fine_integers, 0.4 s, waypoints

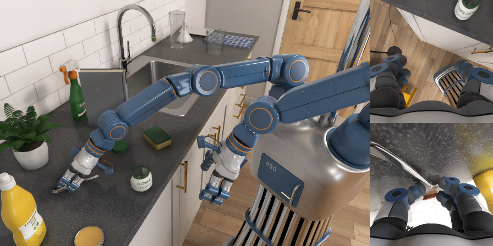R 803 -296 27, 69 -8 -72, 42 86 30, 19, tips 0 -21 116, 15 20 117, -15 20 117. L 529 23 153, 40 -25 -88, -53 -85 0, 81, tips 0 53 116, 15 -51 118, -15 -51 118. Camera 866 394 662, -47 -68 -57, -83 56 2
80296,-29607,2692,6676,22827,1563,1895,0,-2135,11584,1511,2041,11736,-1532,1998,11711,52904,2277,15256,28115,-8032,7022,8147,0,5289,11580,1533,-5099,11759,-1529,-5137,11750

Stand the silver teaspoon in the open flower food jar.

80335,-29587,2623,6684,22832,1600,639,0,-1444,11590,1511,1280,11760,-1532,1387,11728,52917,2255,15250,28116,-8034,7019,8208,0,5309,11577,1533,-5133,11757,-1529,-5172,11749
